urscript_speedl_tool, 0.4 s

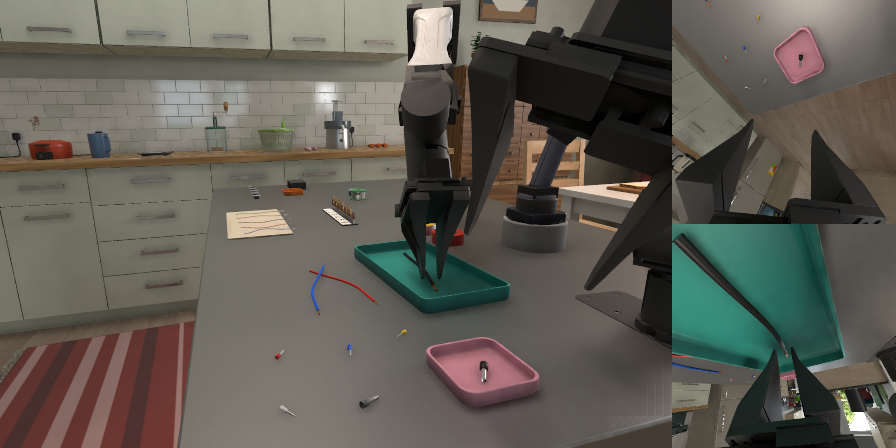R 121 184 501, -1 81 -58, 100 0 -2, 18. L 125 76 250, -46 87 -16, 80 33 -50, 75. Camera 205, 0 23 97, 100 2 0

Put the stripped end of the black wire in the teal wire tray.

speedl(in_tool([-0.037, 0.002, -0.079, 0.00, 0.01, 0.00]), a=5) # right
rq_move(94) # right
speedl(in_tool([0.000, 0.000, 0.000, 0.00, 0.00, 0.00]), a=5) # left
rq_move(0) # left
